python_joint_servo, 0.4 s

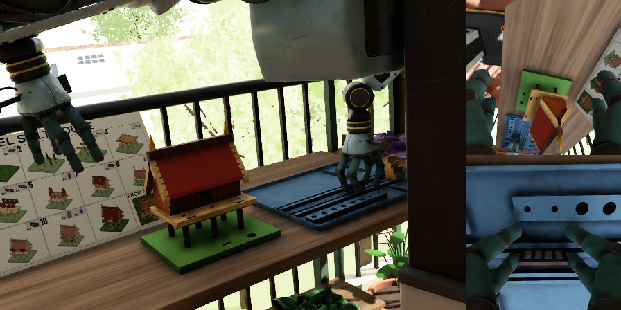R joints 50 85 -98 113 62 -48 -40, 298 -388 38, 1 0 -100, 19 98 0, 45, tips 19 -31 131, 19 31 131, -19 35 131, -19 -35 132. L joints 47 71 -47 115 88 -88 -137, 423 276 258, 2 -21 -98, 100 7 0, 112, tips 19 66 131, 19 -66 131, -19 -66 131, -19 66 131. Torso joints 798. Base. Camera -298 556 398, 73 -65 -23, -68 -73 -11
right.servo_j([0.869, 1.481, -1.708, 1.974, 1.090, -0.846, -0.695])
right.gripper.move(0.045)
right.move_thumb(0.019, -0.031, 0.131)
right.move_index(0.019, 0.031, 0.131)
right.move_middle(-0.019, 0.035, 0.131)
right.move_ring(-0.019, -0.035, 0.132)
left.servo_j([0.817, 1.241, -0.824, 2.006, 1.531, -1.535, -2.396])
left.gripper.move(0.112)
left.move_thumb(0.019, 0.066, 0.131)
left.move_index(0.019, -0.066, 0.131)
left.move_middle(-0.019, -0.066, 0.131)
left.move_ring(-0.019, 0.066, 0.131)
torso.move(0.798)
base.move(0.000, 0.000, 0.000)

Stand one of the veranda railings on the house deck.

right.servo_j([0.887, 1.517, -1.689, 2.021, 1.107, -0.882, -0.701])
right.gripper.move(0.046)
right.move_middle(-0.019, 0.021, 0.129)
right.move_ring(-0.019, -0.021, 0.129)
left.gripper.move(0.111)
